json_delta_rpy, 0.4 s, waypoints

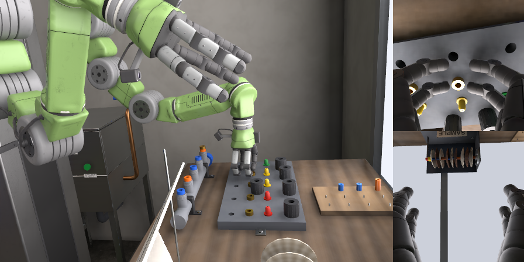R 568 -362 367, 82 0 -57, 0 100 0, 126, tips 18 -74 147, 18 74 147, -18 74 147, -18 -74 147. L 535 146 4, 0 0 -100, 17 99 0, 25, tips 18 21 131, 18 -20 131, -18 -20 131, -18 20 131. Base. Camera 613 -794 409, -22 94 -26, 97 20 -10

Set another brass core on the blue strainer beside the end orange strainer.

{"right": {"position": {"x": 0.0, "y": -0.2, "z": -0.1}, "index": {"index_x": 0.0, "index_y": -0.1, "index_z": 0.0}, "middle": {"middle_x": 0.0, "middle_y": -0.1, "middle_z": 0.0}}, "left": {"position": {"x": 0.4, "y": -0.4, "z": -7.7}, "rotation": {"roll": 0.0, "pitch": -0.2, "yaw": 0.0}, "grip": 0.10, "thumb": {"thumb_x": 0.0, "thumb_y": -4.2, "thumb_z": 0.0}, "index": {"index_x": 0.0, "index_y": 7.9, "index_z": -0.1}, "middle": {"middle_x": 0.0, "middle_y": 7.8, "middle_z": 0.0}, "ring": {"ring_x": 0.0, "ring_y": -7.8, "ring_z": 0.0}}}
